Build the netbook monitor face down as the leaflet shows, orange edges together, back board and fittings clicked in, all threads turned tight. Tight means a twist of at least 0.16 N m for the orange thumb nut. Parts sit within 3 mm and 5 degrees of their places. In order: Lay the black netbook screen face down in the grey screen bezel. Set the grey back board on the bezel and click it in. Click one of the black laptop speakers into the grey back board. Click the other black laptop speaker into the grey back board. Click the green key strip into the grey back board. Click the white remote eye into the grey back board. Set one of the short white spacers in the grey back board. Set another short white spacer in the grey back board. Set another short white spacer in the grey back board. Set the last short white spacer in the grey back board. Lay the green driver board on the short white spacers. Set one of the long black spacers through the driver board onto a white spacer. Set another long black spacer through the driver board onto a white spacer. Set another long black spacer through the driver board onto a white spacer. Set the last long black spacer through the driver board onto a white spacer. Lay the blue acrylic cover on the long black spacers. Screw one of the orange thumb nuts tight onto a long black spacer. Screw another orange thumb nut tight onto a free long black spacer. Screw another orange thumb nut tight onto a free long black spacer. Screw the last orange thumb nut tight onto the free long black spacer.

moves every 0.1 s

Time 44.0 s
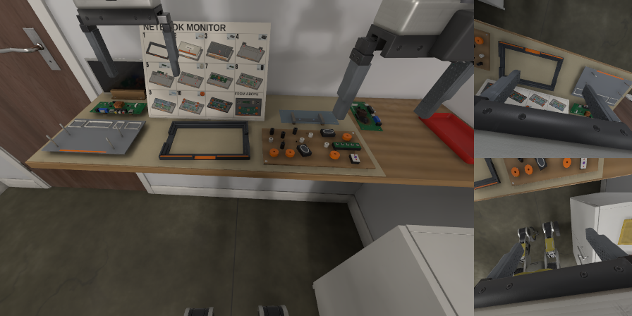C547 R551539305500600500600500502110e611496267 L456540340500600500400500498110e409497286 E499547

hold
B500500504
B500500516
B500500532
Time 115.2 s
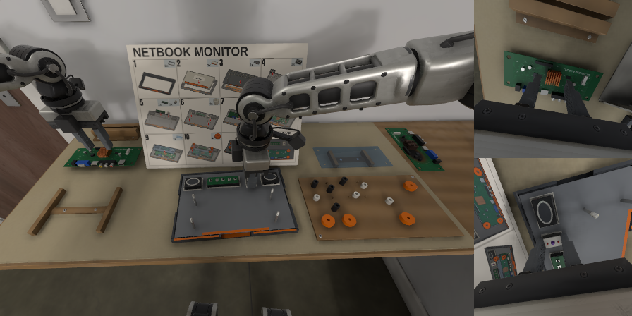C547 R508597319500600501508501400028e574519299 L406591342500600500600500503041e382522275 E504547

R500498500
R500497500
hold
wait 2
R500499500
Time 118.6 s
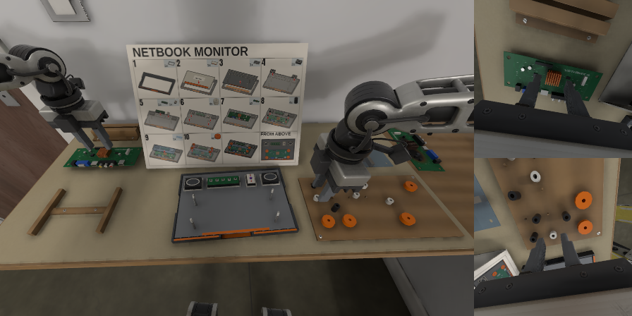C547 R547593307500600500504500400028e609517277 L406591342500600500600500503041e382522275 E504547

R500506499
R500509499
R500511500
R500510500e497501503
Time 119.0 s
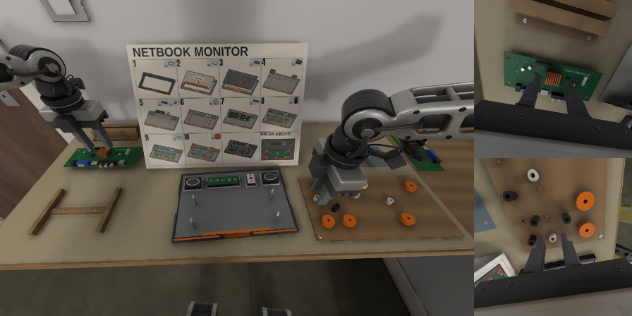C547 R547597307500600500504500400028e609519277 L406591342500600500600500503041e383522275 E504547

R500507500
hold
hold
R499500500500500500490
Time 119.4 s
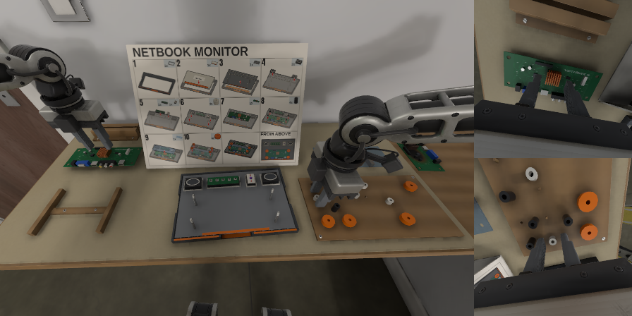C547 R547599307500600500504500400028e609519278 L406591342500600500600500503041e382522275 E504547

hold
R500500500
hold
R500500500500500500492
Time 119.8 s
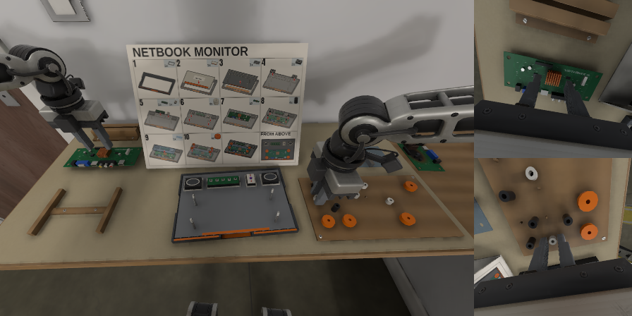C547 R547599307500600500503500400018e609519278 L406591342500600500600500503041e383522275 E504547

hold
R500500500500500500497
hold
R500500500500500500497
R500500500500500500497
R500500500500500500497
R500500500500500500497
R500500500500500500497
R500499500500500500497
R500494500500500500497
R500488500500500500497
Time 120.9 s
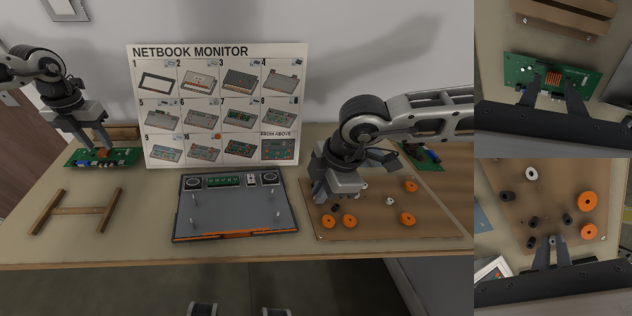C547 R547598307500600500503500400012e609518278 L406591342500600500600500503041e382522275 E504547

R499479500500500500505
R496471499
R486471496
R475477493
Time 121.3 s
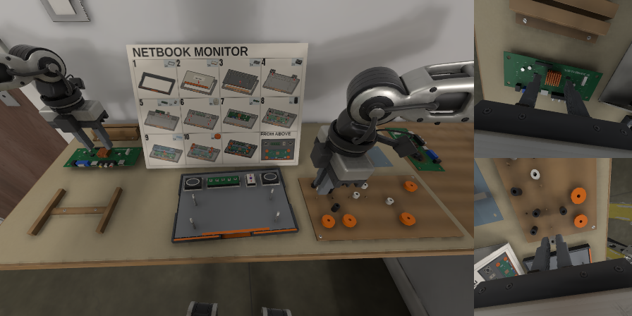C547 R545587306500600500503500400012e608514277 L406591342500600500600500503041e382522275 E504547

R462486490
R452493488500499500500e463487526
R447496486
R447496486500499500500
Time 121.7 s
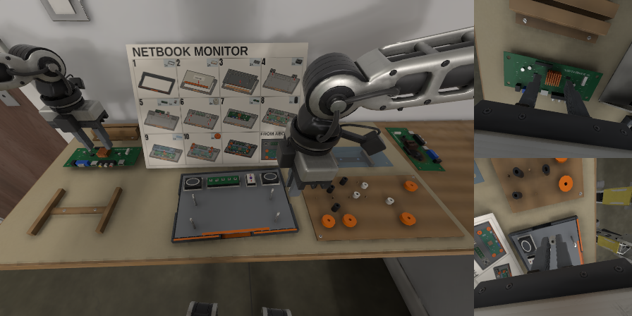C547 R525582301500600500504500400012e593508287 L406591342500600500600500503041e383522275 E504547

R447496486
R447496486500499501500
R447496486500498501500
R448497486e448495510
